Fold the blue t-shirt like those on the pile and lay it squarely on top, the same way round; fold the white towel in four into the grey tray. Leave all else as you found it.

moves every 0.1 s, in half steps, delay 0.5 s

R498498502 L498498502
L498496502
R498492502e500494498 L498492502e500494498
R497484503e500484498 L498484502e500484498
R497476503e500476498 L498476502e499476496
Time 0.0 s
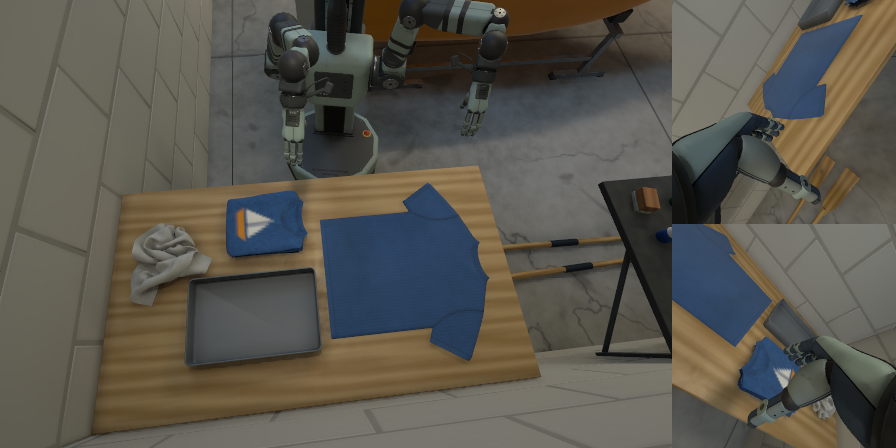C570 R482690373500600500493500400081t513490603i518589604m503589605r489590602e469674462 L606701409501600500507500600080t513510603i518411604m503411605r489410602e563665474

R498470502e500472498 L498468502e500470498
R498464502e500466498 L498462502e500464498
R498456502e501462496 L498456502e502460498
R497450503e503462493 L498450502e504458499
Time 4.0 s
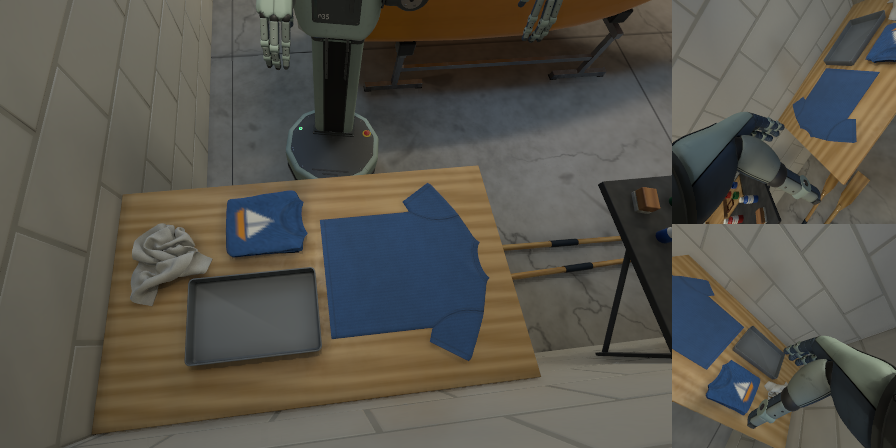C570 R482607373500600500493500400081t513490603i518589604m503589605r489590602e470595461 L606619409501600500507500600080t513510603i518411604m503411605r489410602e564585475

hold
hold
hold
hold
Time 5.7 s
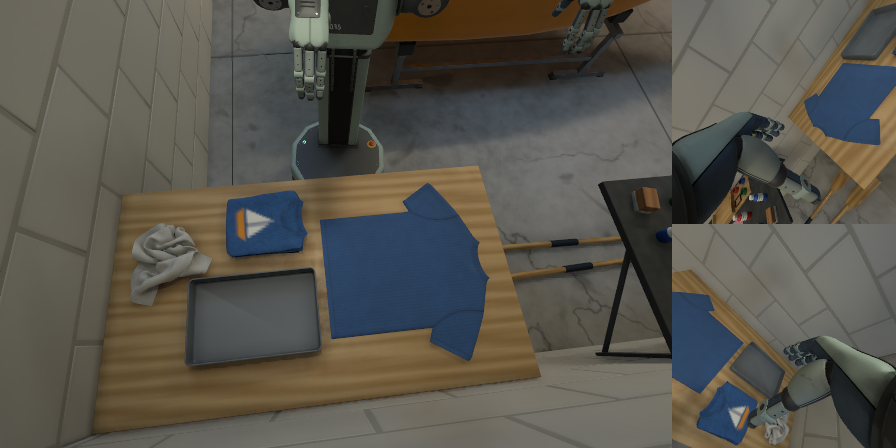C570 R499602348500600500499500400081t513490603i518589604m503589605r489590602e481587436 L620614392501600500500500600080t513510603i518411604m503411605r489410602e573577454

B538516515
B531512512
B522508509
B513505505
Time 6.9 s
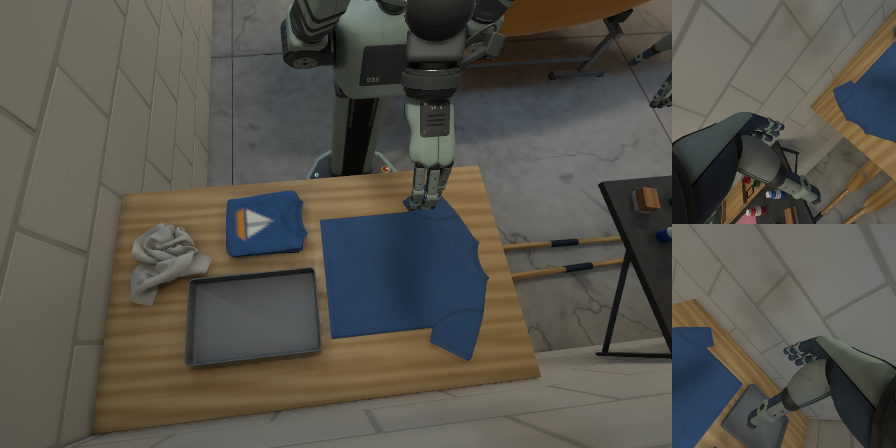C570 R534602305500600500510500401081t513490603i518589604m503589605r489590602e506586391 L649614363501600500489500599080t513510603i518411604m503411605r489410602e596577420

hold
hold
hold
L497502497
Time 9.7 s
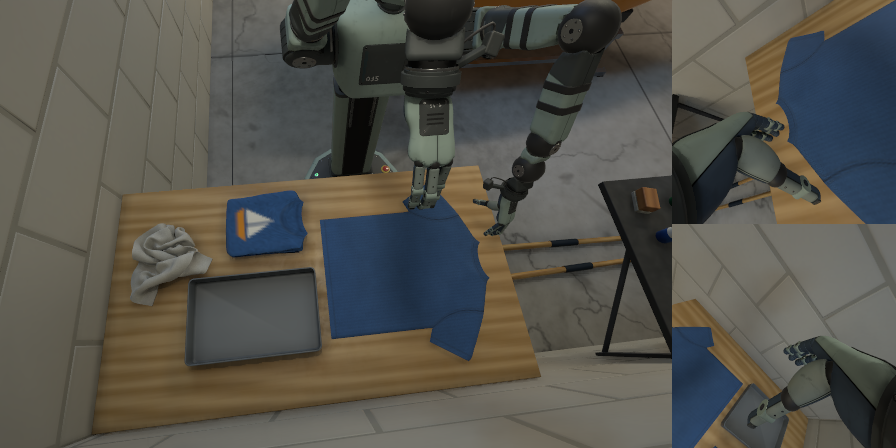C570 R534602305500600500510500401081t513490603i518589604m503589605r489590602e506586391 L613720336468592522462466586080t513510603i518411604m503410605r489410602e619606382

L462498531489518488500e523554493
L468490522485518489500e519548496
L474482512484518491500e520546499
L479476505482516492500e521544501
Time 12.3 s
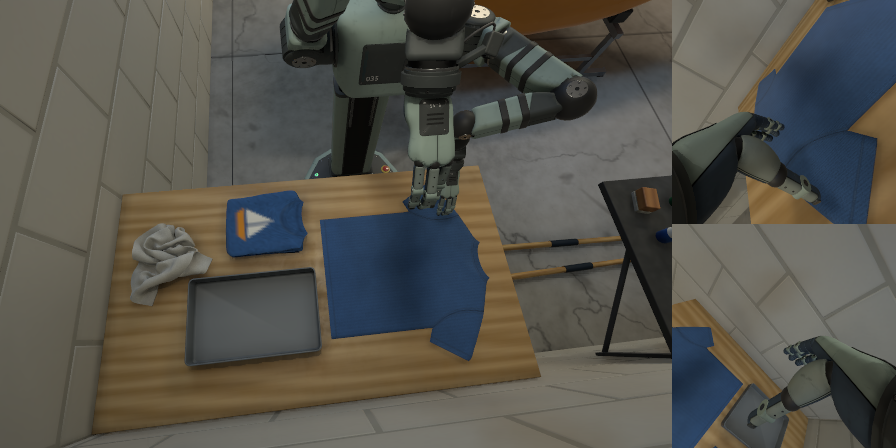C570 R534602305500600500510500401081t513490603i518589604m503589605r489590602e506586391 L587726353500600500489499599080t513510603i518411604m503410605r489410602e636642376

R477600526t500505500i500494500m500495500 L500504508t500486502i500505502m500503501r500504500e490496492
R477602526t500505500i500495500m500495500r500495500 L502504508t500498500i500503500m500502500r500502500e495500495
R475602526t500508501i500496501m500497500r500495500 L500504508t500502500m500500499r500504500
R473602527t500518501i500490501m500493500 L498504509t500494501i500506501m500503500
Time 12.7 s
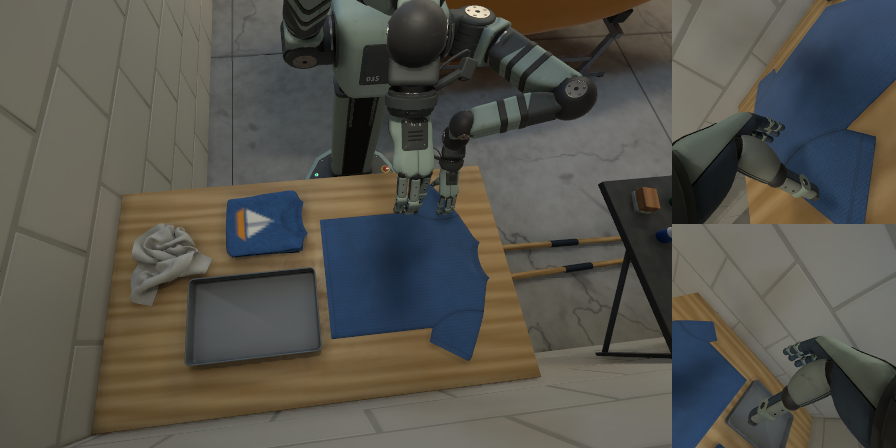C570 R531616308500600500510500401081t513493604i518587605m503588605r490586602e494582395 L587727354500600500489500599080t513507604i518413605m503412605r490413602e635640375

R473600527t500503500i500496500m500498500r500499500 L498504509t500501499i500500499m500501500
R475598524t500500499i500498499m500495500r500497500 L498504509498500498500t500500499i500502500m500505500r500502500
R475602524t500500499i500501500r500494500 L498504509t500503498i500501499r500504500e486496493
R475602526t501514499i500493500m500494500 L497504507t500500499i500503500m500504500e488494494
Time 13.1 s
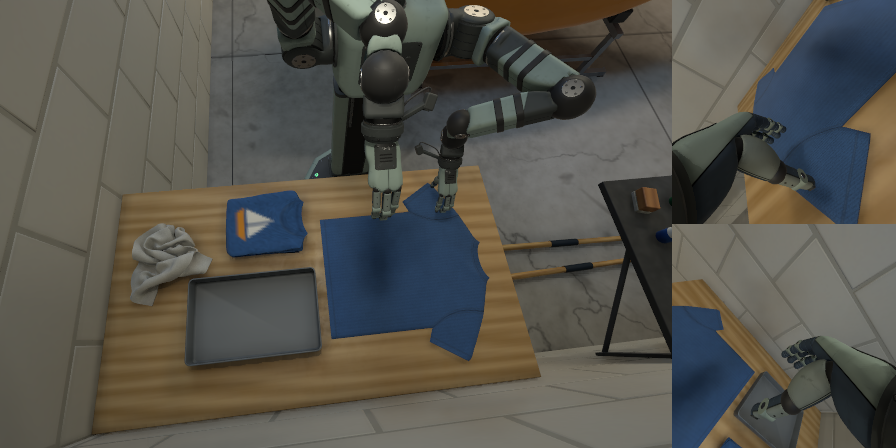C570 R527635313500600500510500401073t513497604i518581605m503583605r490583602e481581395 L586727355500600500489500599071t513499606i518416606m503414606r490415602e633639374

R475600526t500501500i500497500m500498500r500499500 L500502508t500498500i500502500m500501500r500504500
R475600526t500499500i500497500m500496500r500498500 L500502508t500486501i500508501m500504500
R477600526t500503500i500499500r500495500 L498504509t500497500i500502500m500503500r500503500
R475602526t500513499i500494500m500495500r500494500 L498504509t500498500i500503500m500505500
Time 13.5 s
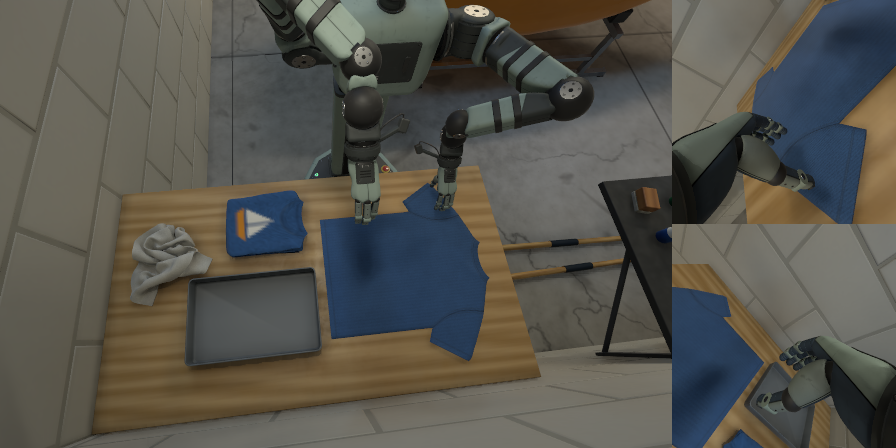C570 R521660319500600500510500401058t513506605i518575606m503578605r490579602e474584391 L587728357500600500489500599068t513499605i518420606m503417606r490419602e632640373

R475600524t500502500i500498500m500498500r500499500 L498504509t500500499i500499500m500501500r500504500e491496496
R477598524t500499500i500496500m500496500r500498500 L498502509t501487499i500506500m500504500e491496496
R477598526t500501500m500499500r500495500 L498504511t500499500i500501500m500502500e493500497
R479592525t500510498i500494499m500497499 L499510515t500499500i500502500m500505500r500503500e484500491
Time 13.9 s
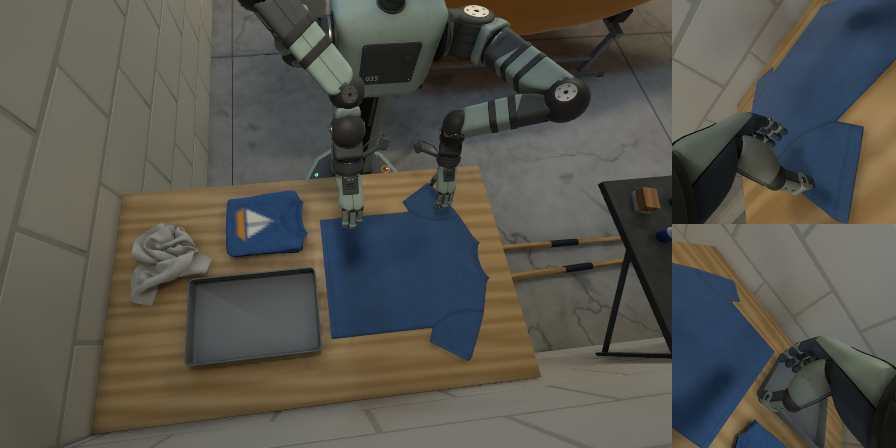C570 R516681323500600500510500401050t513510605i518571605m503574605r490574602e472589383 L587729358500600499489501599062t513497605i518424606m503421605r490423602e629639372

R481586523t500502500i500498500m500498500r500498500 L499516521t499502500i500503500m500505500r500505500e475506487
R482580520i500497500m500495500r500497500 L497518523t500498500i500503500m500505500r500505500e465510483
R482580520500500498500t500497501i500498500r500496500 L497518523t500496500m500505500r500505500e461510482
R483580522m500495500 L497518523t500496500i500504500m500505500r500505500e455508484
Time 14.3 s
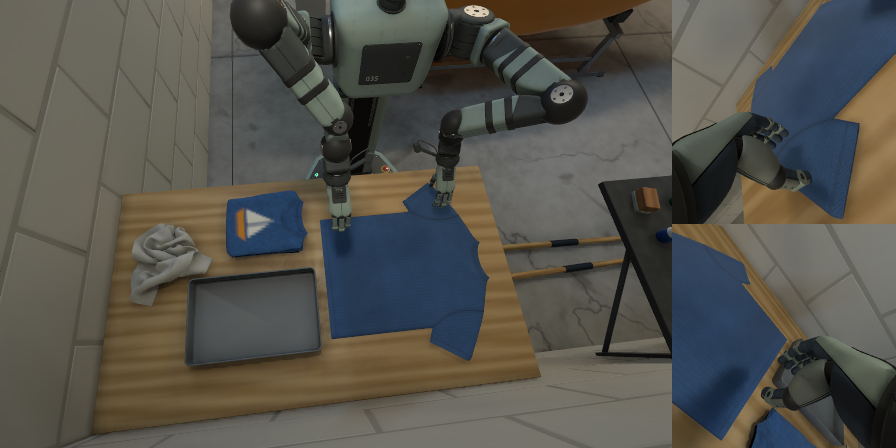C570 R511703328500600500510500401041t513515604i518568606m504570605r490570602e473598371 L586730359500600499489501599053t513491605i518427606m504425605r490427602e627639371

R484574520t500503500i500498500m500499500r500498500 L497516521500500500500t500496500m500505500e457510483
R491546512t500509498i500495499m500499499 L497510515i500505500e473510490
Rt500501500i501500500m499500500 Lt500495499i500504499m500502499e491502498
Rt500497500i500501500m500498500 Lt500489498i500507499m500504499
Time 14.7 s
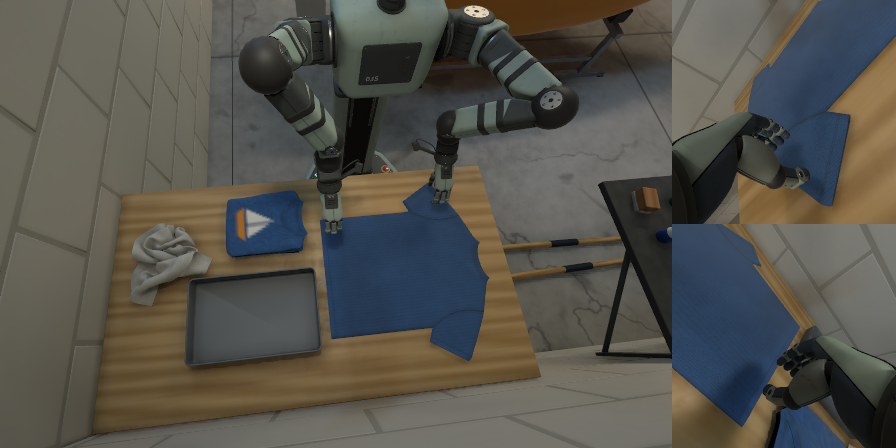C570 R507722333500600500511500401034t513519604i518564605m504566605r490565602e474612360 L587734362500600499490501599046t513489605i518431606m504430605r490432602e622640368

R501498504 Lt500501500i500501500m500501500
Li500499500
Lt500506501
R500500502 L499500504m500499500
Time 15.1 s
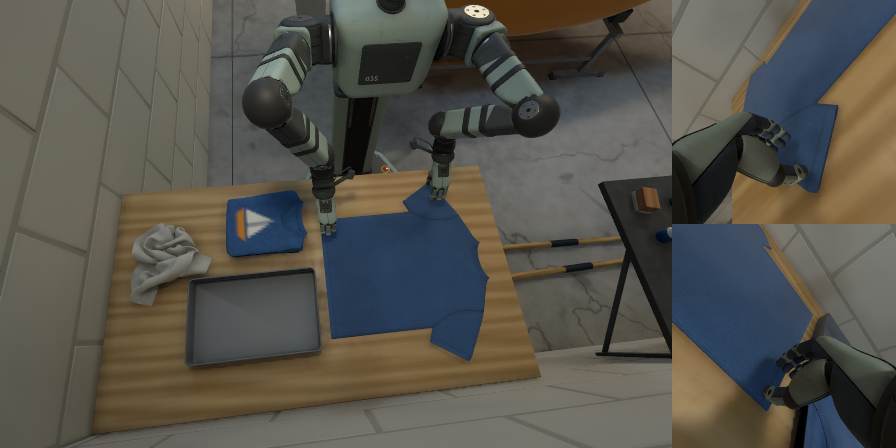C570 R503737336500600500511500401029t513520604i517560605m504563605r490562602e473625354 L586737365500600499490501599037t513485605i518435606m504436605r490436602e613642364

R500506502 L499508506
R500514500 L500516508e494510499
R500516500 L498518511502500500500e487508495
R500516500498502500500 L498516511e487506495
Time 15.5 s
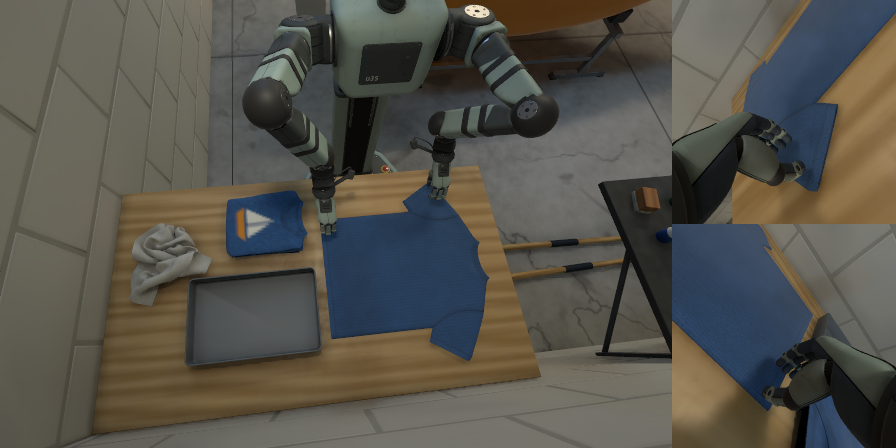C570 R504737337500600500511500401031t513518604i518561605m503561605r490562602e473625354 L586737366500600499490501599031t513482604i518438605m504438605r490436602e613642364

L498510509e493504497
hold
hold
R500500502
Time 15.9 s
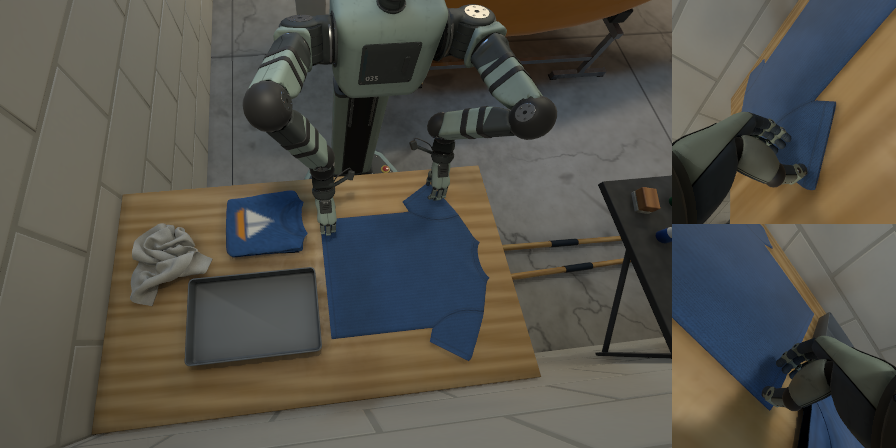C570 R504739336500600500511500401031t513518604i518561605m504561605r490562602e473627353 L587739366500600499490501599035t513485605i518437605m504437605r490436602e612643364

R500500502
hold
hold
R501498504
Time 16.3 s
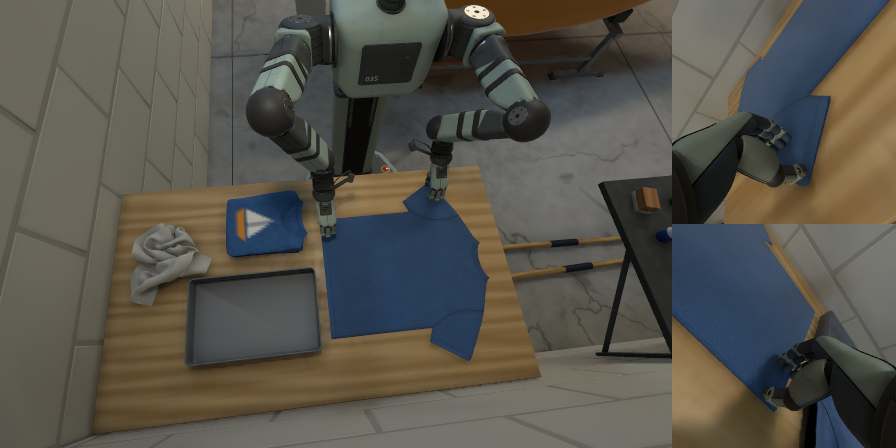C570 R503741336500600500510500400031t513518604i518561605m504561605r490562602e474629353 L587741367500600500490500599035t513485605i518437605m504437605r490436602e610644363

hold
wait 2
R500500502
R500502502 L499502504
R500504502 L499504504
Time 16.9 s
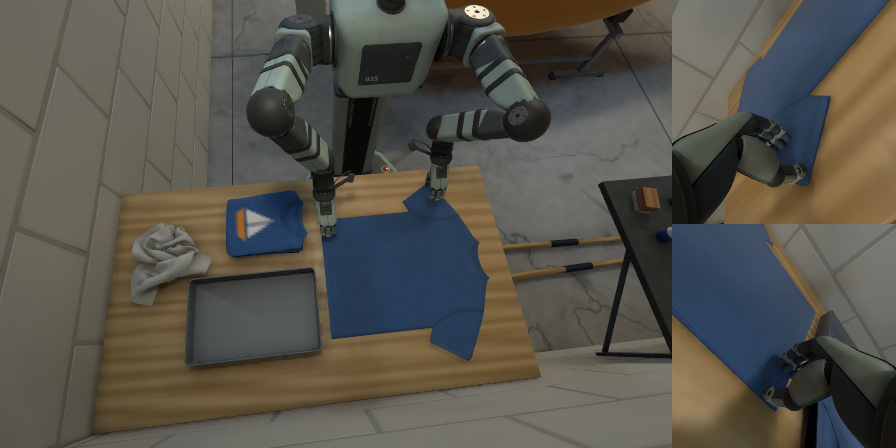C570 R504741336500600500510500400031t513518604i518561605m504561605r490562602e474629352 L587741367500600500490500599035t513485605i518437605m504437605r490436602e610644363

R500506502 L498504502
R500506502 L498504502
R500504502 L499504504
R500502502 L499504504
R500504502
R500504502 L497504505
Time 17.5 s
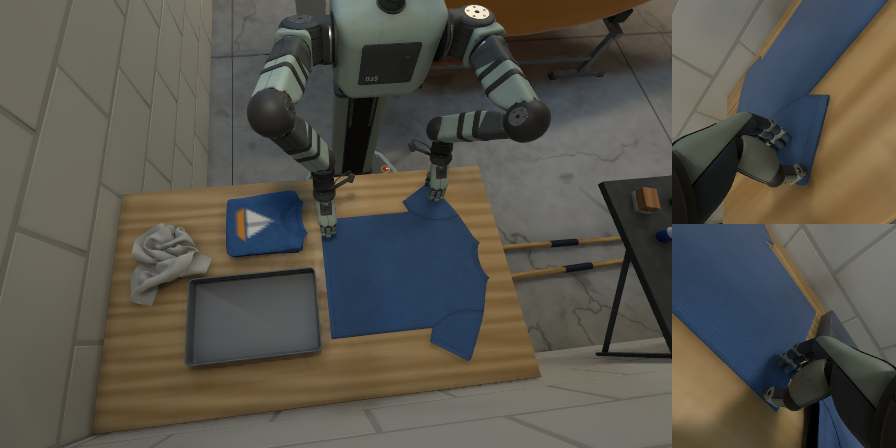C570 R504742336500600500510500400031t513518604i518561605m504561605r490562602e474630352 L587742367500600500490500599035t513485605i518437605m504437605r490436602e610645363

R500504502
R500506502
hold
Rm500501501
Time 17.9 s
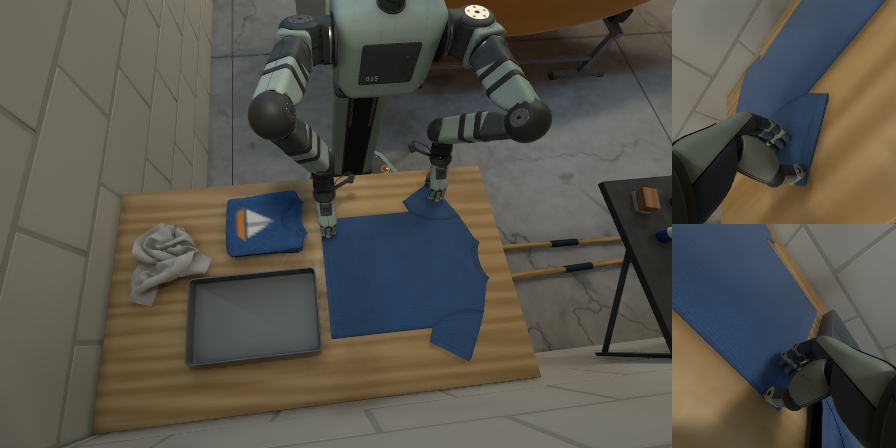C570 R504743336500600500510500400031t513518604i518561605m504561605r490562602e475631352 L587743367500600500490500599035t513485605i518437605m504437605r490436602e611645363

Lm499499501
hold
Rt500501501i501500501
Rm500502501
Ri500501500m500501500r500498500 L498504502t500499500r500503500
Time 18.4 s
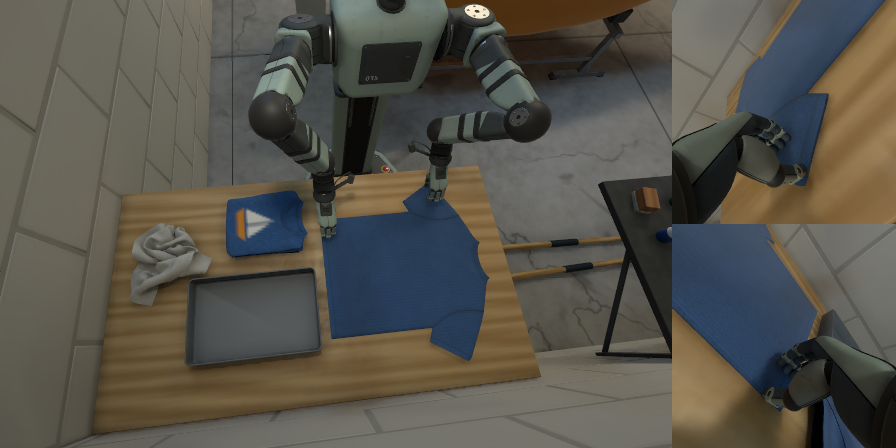C570 R504743336500600499510499400031t513517604i517561605m504560605r490562602e475631352 L586743367500600500490500599035t512485604i517437605m503437605r490436602e611646363

R500506500t501509498i500495499m500497499r500494500 L500504500t501492499i500504500m500502500r500506500
R500504498t501517496i500490498m500494499r500493500 Lt502483497i500509499m501505499
R499504496t502524492i500486497m500492498 L500502498t503473492i500515497m501508498
Rt502525490i499485496m500492498r500496500 Lt503472489i500517495m500509497r500503500
R500502502t502516494m500493499r500496500 L498502500t502480492i500514496m500509498r500505500
R500502502t501512495i499490497m500494499r500496500 L498502500m500507499r500505500
R500504500t502510496r500497500 Lt501491497m500504500r500505500
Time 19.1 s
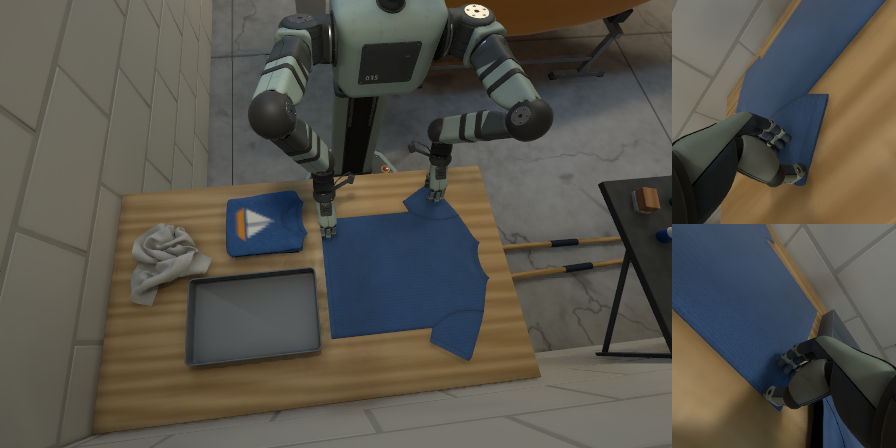C570 R504743336500600499510499400026t513520604i518559605m504559604r490558602e475631352 L587743367500600500490500599031t513482604i517438605m503438605r490440602e612645363

R500504498t502511495i500489496m500494498r500497500 L500502498t501489495i499511497m500504500r500504500
R499504496t502510496i500490497m500495499r500497500 L499502496t500490496r500504500
R499506496t502513494i500488496m500494499 L499504496t501487494i499513496m500505499r500504500
R499506496t502514494i500488496r500498500 L500504498
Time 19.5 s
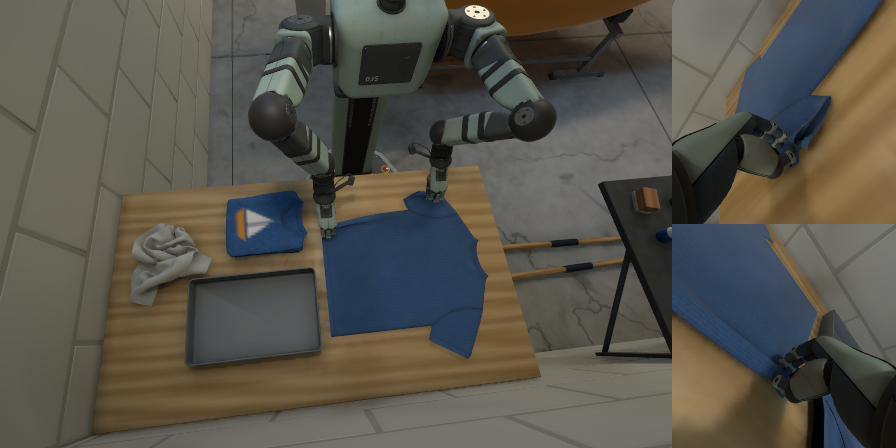C570 R504744335500600499510499400000t514538600i517550604m503552603r490552602e475631352 L587744366500600500490500599000t515461599i518449603m503448602r490445602e613645364

R500504498t502517492i500486495m501494498r500498500 L500504498t501485493i500515495m500504499r500502500
R499504496t502518491m501493497 L499504496t502484492m500504499r500502500
R501506496t502519491i499485494r500498500 L499504496t502483491i499516494m500505498
R501506496t502519490 L501504496t501482491r500502500
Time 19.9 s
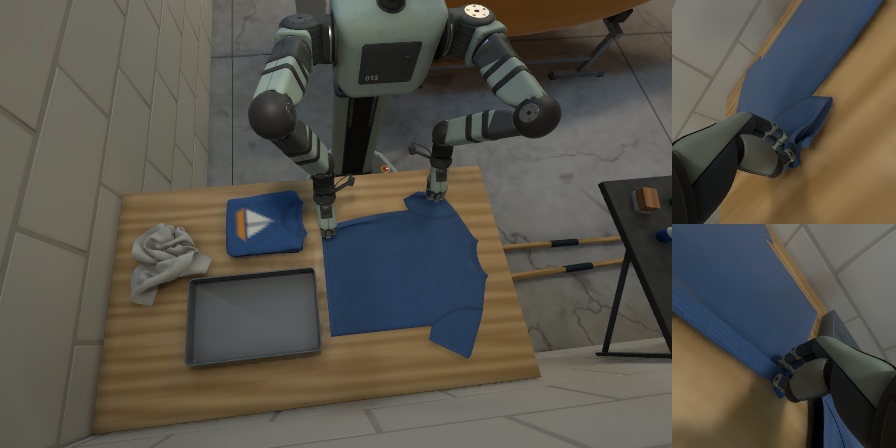C570 R504744334500600499510499400000t514538600i517549604m503549604r490548602e475631352 L587743365500600500490500599000t515461600i517449604m503451603r490450602e616644365

Rm500494498 Li499516493
R500504500t501520490i497485494m500493498r500499500 Li500517493
Rm500494498 L500504500t502482490m501505498r500501500
Rt501520489i497484493m500494497r500498500
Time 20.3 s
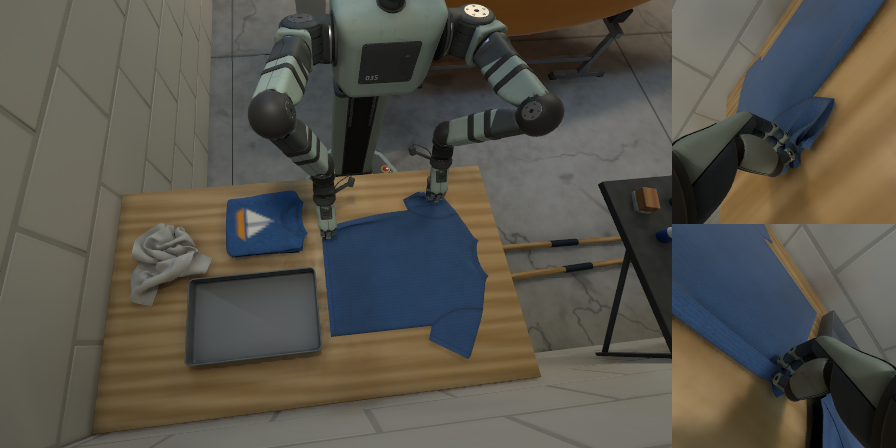C570 R504744333500600499510499400000t515538601i519548604m504547604r490546602e474631352 L587743364500600500490500599000t515461601i518450605m503453603r490453602e617643365

Rt501521489i497483493m500493497
Li502518493
Ri493485494r500499500 Lr500501500
Rr500499500 Lt503481490
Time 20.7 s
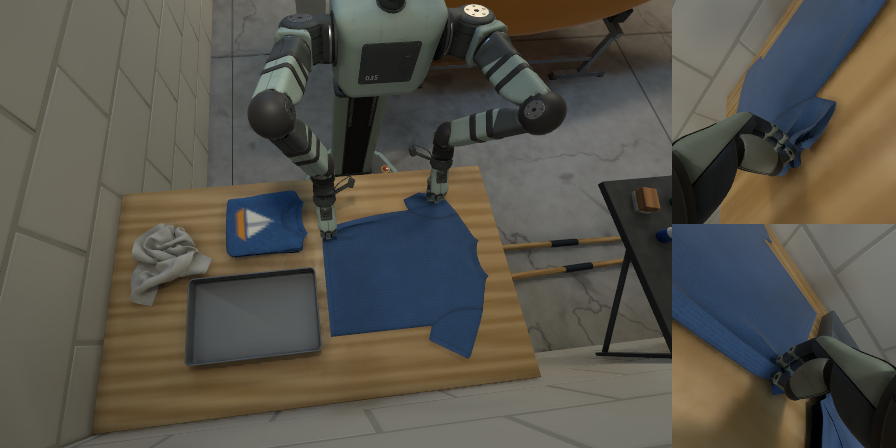C570 R504743333500600499510499400000t515538601i520548605m504546604r490545602e474631352 L587743364500600500490500599000t514461601i516449605m503454603r490454602e618643366

Rt501521488m501494497
Ri496483492r500499500
Rt503521488m501493497r500499500 Lm500505498
hold
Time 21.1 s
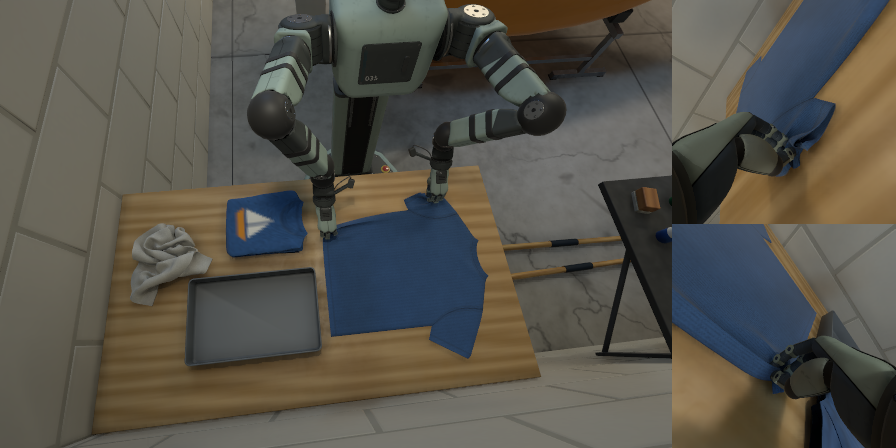C570 R504743333500600499510499400000t515539602i525546605m503544604r490543602e474631352 L587743363500600500490500599000t514461601i515449605m503454603r490455602e618643366

hold
Li500519492r500501500
hold
Lm501505498
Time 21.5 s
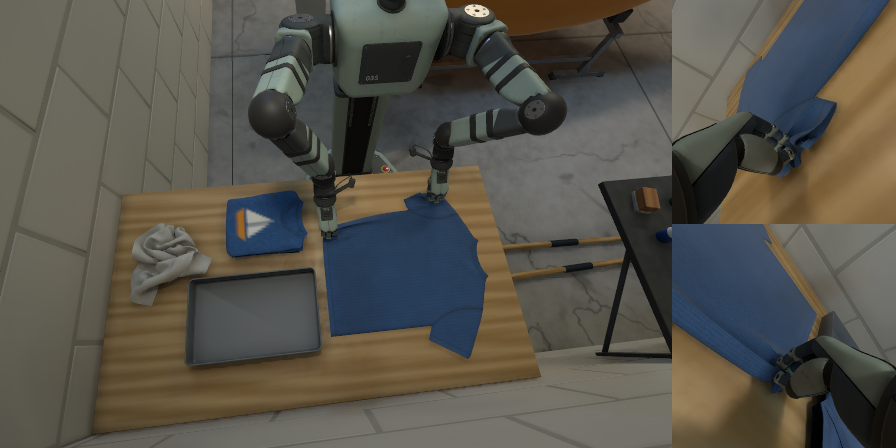C570 R504743333500600499510499400000t514539602i517548605m503544604r490542602e474631352 L587743364500600500490500599000t515461601i516449605m504454603r490456602e618642366

hold
Lt502480489
Lt502480489
R498504502502500502500 L500500502
R498500502504500501500 L500484500504500499500
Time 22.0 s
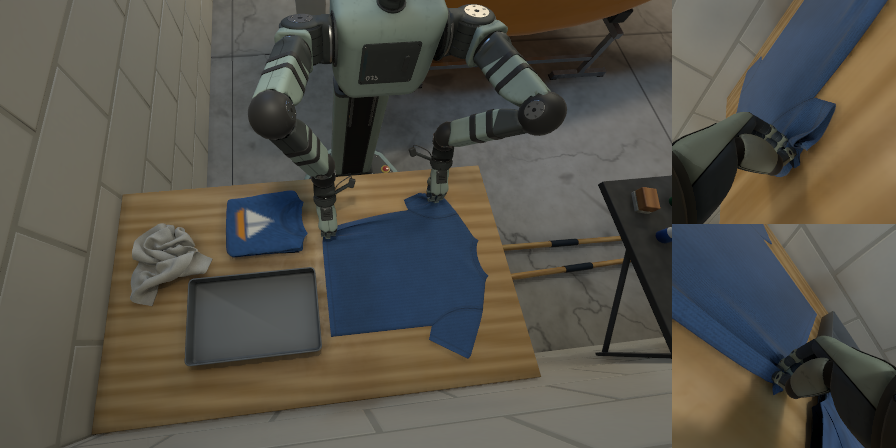C570 R504743333500600499510499400000t513539602i515549606m502544604r490541602e475631352 L587743363500600500490500599000t514461601i514450605m503455603r490456602e618642366

R498494500506500501500 L501466496506500501500
R498490498506500501500 L500456492506500501500
R500486498507498503500 L499454488506500501500
R501484496507498503500i501481491 L500456482506500501500
R501484494506500501500 L503458477506500501500
R500486492508500500500 L504460470506500501500
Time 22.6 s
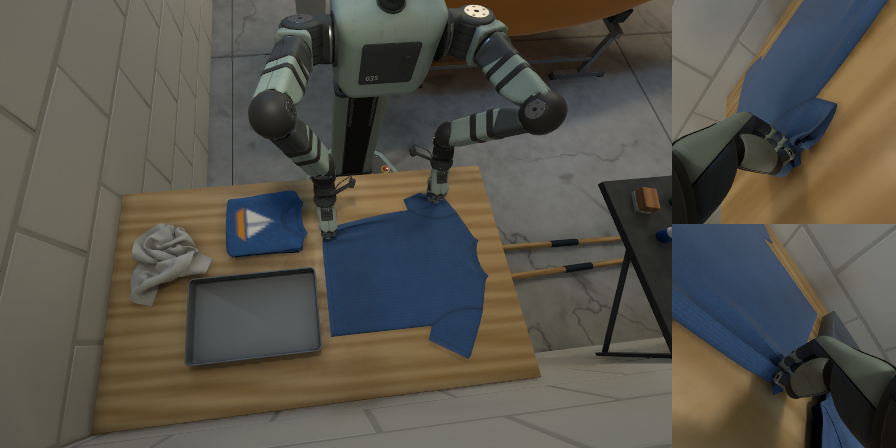C570 R504743333500600500510500400000t513539602i515549606m502544604r490541602e475630352 L587743363500600501490499599000t514461601i514450605m504455604r490457602e618641366

R500488490506500501500 L503462467506500501500
R502488489506500501500 L504466462506500501500e522478526
R502488489506500501500 L503468458506500501500e519482522
R501488487506500501500r500499500 L504470456506500501500e514484517
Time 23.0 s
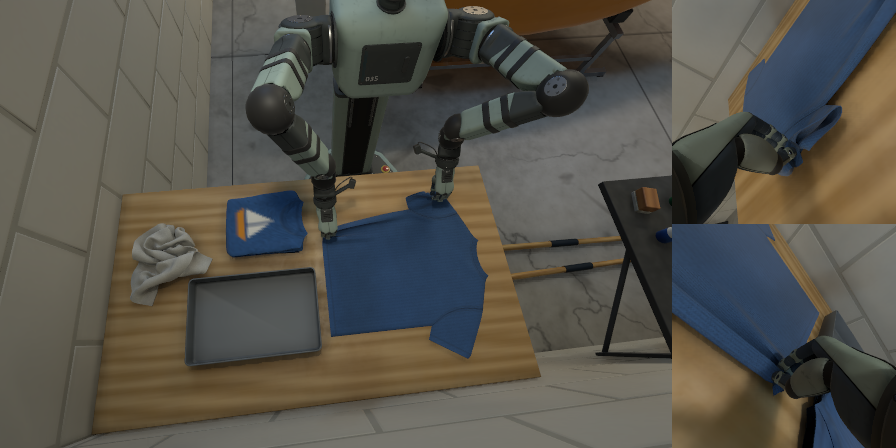C570 R504741332499600505511505401000t514539602i516549606m502544604r490541602e474627353 L587733360500600506490494599000t514461601i514450605m504455604r490457602e622629370

R501490485506500501500 L503472452506500501500e509488512
R501490485506500501500 L505478450506500501500
R501490485506500501500 L504482448504500501500
R501492485506500501500 L506486447504500501500
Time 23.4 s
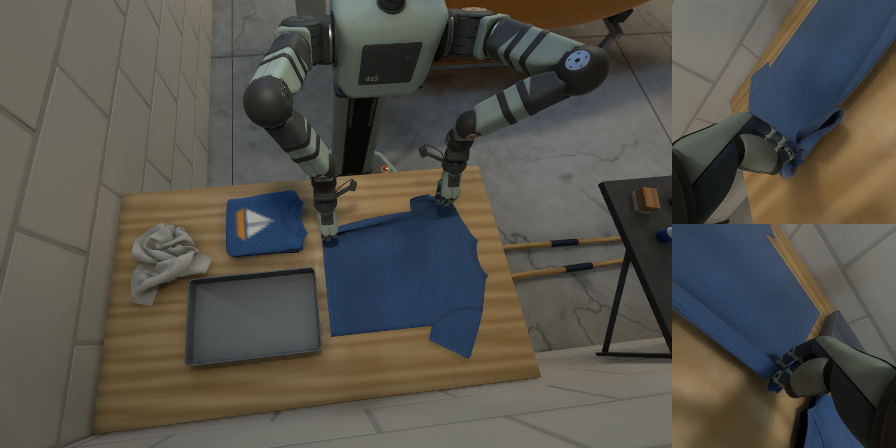C570 R504738330499599510511510401000t515539602i520549606m503544604r490541602e474624354 L588725353499599511490489599000t514461601i514450605m504455604r490457602e628622376

R503494485506500501500 L506490447506500501500
R503496485506500501500 L504496448506500501500
R501496485506500501500 L504500448506500499500
R501498485506500501500 L504502448506500499500
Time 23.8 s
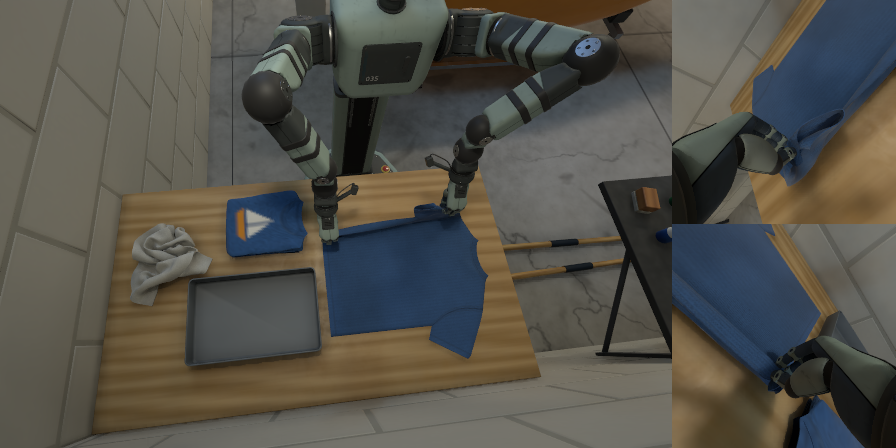C570 R505736327498599515510515402000t515539602i520549606m503544604r490541602e473622355 L589719343498599516490484598000t514461601i514450605m504455604r490457602e630619380

R501498485506500501500 L504506448506500501500
R501500485506500501500 L505512450504500501500
R501502487506500501500 L506516454504500501500
R502504489506500501500 L506518455506500501500
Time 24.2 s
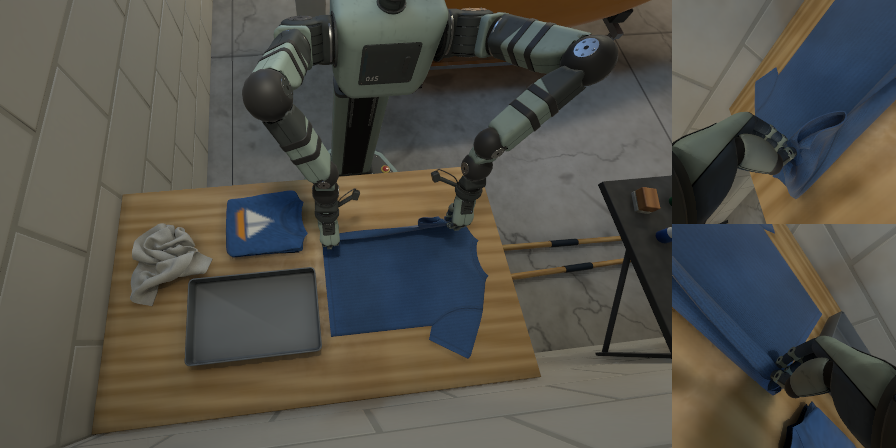C570 R505735323498598520510520403000t515539602i520549606m503544604r490541602e474621355 L590717331498598520490480597000t514461601i514450605m504455604r490457602e628619378

R502504489506500501500 L505522460506500501500
R502504489506500501500 L504526462506500501500
R500506490506500501500 L503530467504500501500
R500508492506500501500 L502532471504500501500
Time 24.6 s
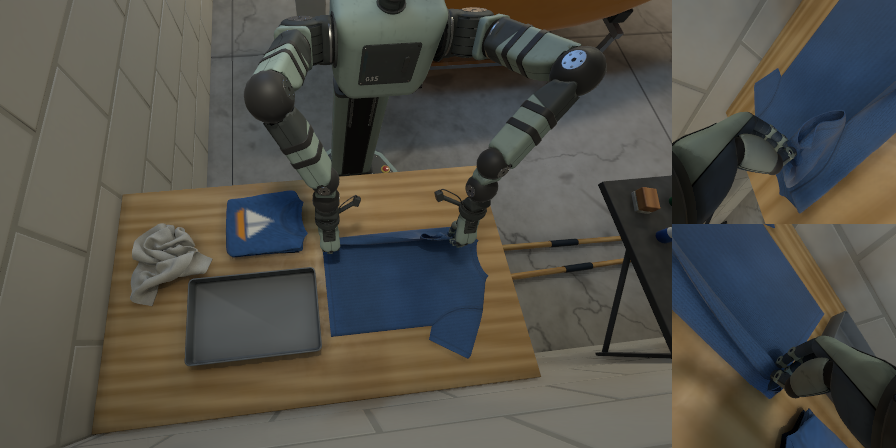C570 R505735320497597525510525404000t515539602i520549606m503544604r490541602e475622355 L591719320498597525490475596000t514461601i514450605m504455604r490457602e624622374

R501508494506500501500 L503534477506500501500
R501508496506500501500 L504536481506500501500
R499510496506498501500 L503538485506500499500
R500510498506498501500 L500540490504500499500
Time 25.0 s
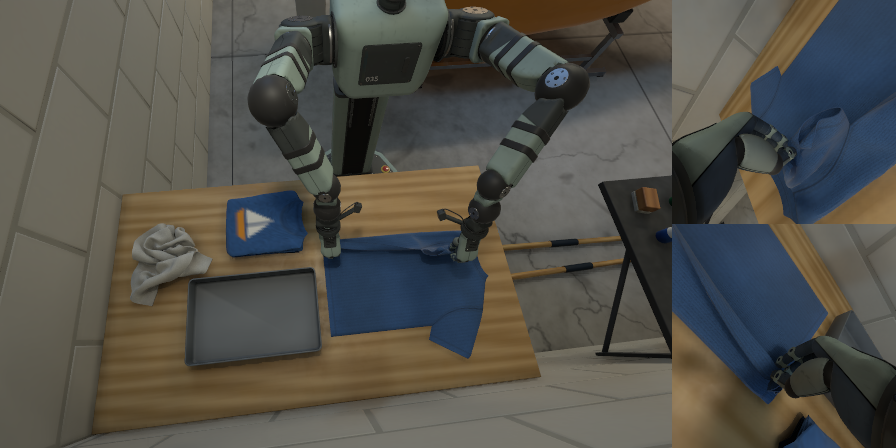C570 R506736317497595530510530405000t515539602i520549606m503544604r490541602e476623354 L592724311497595530490470595000t514461601i514450605m504455604r490457602e618628369

R500510500506500501500 L499538496504500501500
R500506502 L502522500
L500506502
hold
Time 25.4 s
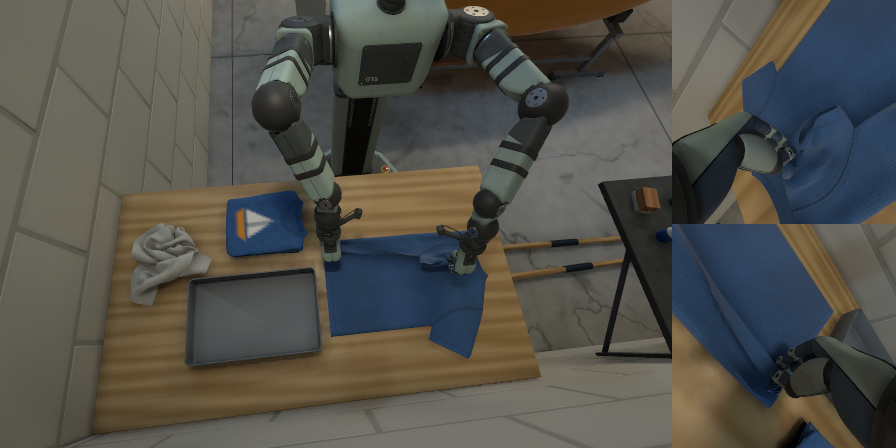C570 R506738315497594534510535407000t515539602i520549606m503544604r490541602e477626353 L593731305496594534490466593000t514461601i514450605m504455604r490457602e613636365

L499498504
hold
hold
L502498502
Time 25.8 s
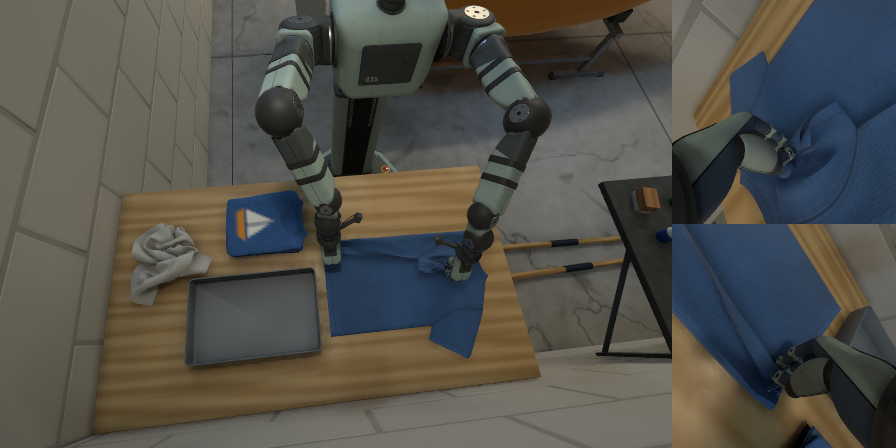C570 R506740315496592538510538408000t515540602i520549606m503543604r490540602e478628352 L593739303496593537491462592000t514461601i514450605m504455604r490457602e609643363

L503498503
hold
hold
L500498502
hold
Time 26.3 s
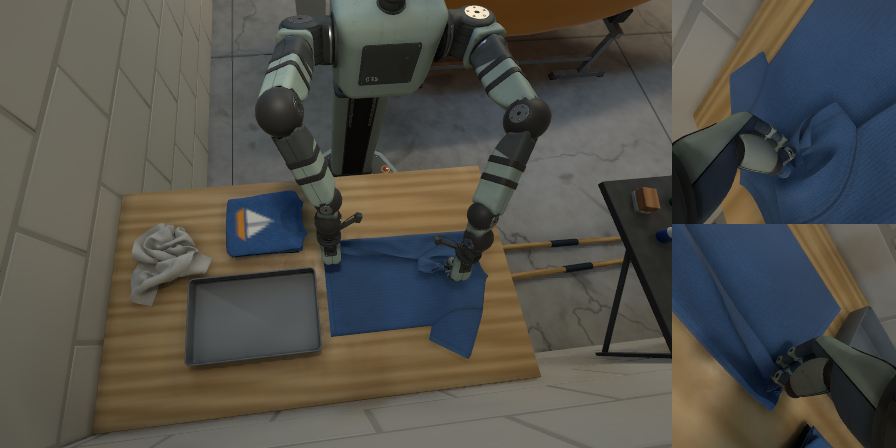C570 R506740315496592538510538408000t515540602i520549606m503543604r490541602e478628352 L593739303496593537491463592000t514461601i514450605m504455604r490457602e609643363

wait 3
R500498498496500501500t501520489i497482492r500501500 L500498500t502481490i503518493
R501498496494500501500t499511495i497487495m501498499r500503500 L501498496496498499500t500490495i503514495m500501499r500498500
R501498494494500499500t498495501i499498498m500505501r500506500 L501498494494498499500t498506501i502503499m500495501r500493500
R501498494494500499500t498491503i502499500r500507500 L501498494494500499500t496510503i500501500
R499496494492502500500t497486503i501502499m500509502r500509500 L501496496494500499500t496515503i500497500m500491502r500493500
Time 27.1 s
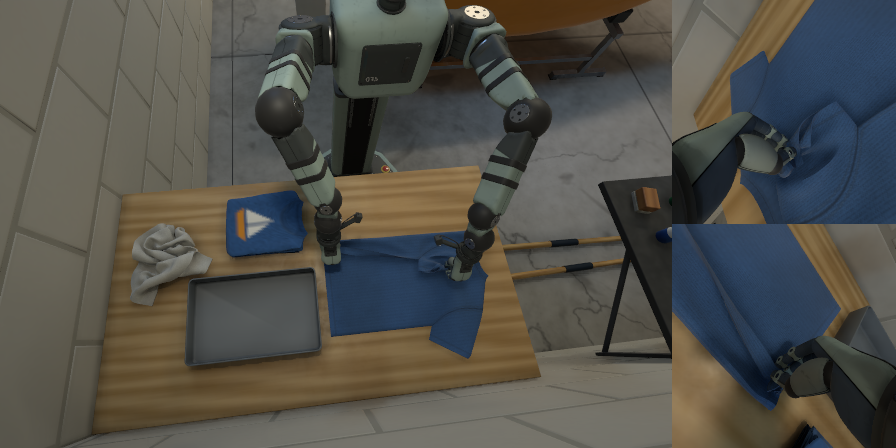C570 R506740315496592538510538408000t515540602i520549606m503543604r490541602e478628352 L593739303496593537491463592000t514461601i514450605m504455604r490457602e609643363

R499496496492502500500i500500499m500505501r500505500 L501496496494500499500t498511502i501497500m500496501r500497500
R501496494492500500500t499492501i500504500m500505501r500506500 L501496494492500500500t499508501i500495500m500495501r500495500
R501498494494500499500t500499500i500501500m500501500r500502500 L501498494492500500500t500501500i500499500m500499500r500498500
R501498494494500499500t500498500i500504501m500503500r500504500 L501498494494500499500t500503500i500496500m500496500r500495500
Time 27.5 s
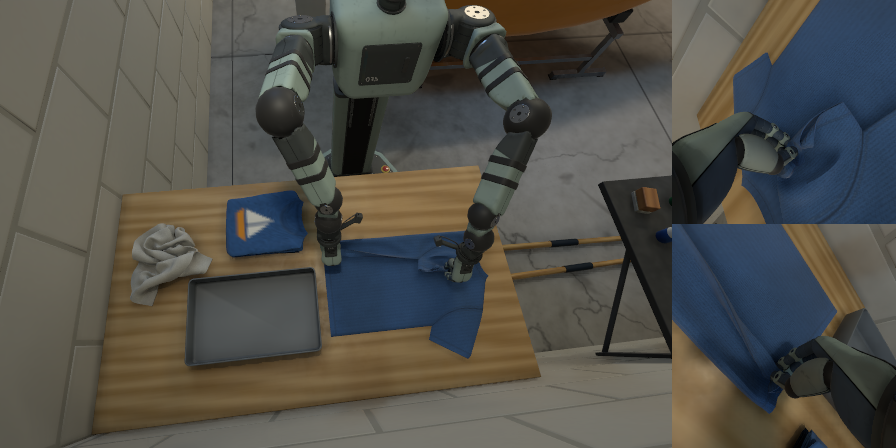C570 R506740313496594534510535407000t515538602i518550606m503545604r490544602e479628352 L593739301496594534490465593000t515463602i517450605m504453604r490453602e609643363

R501498496494500499500t500495500i500506500m500506500r500506500 L501498496494500499500t500505500i500494500m500494500r500493500
R500498498496500499500t500491500i500510500m500509500r500509500 L500498498t500509500i500490500m500491500r500491500
Rt500491500i500509500m500509500r500509500 Lt500508500m500492500r500492500
hold
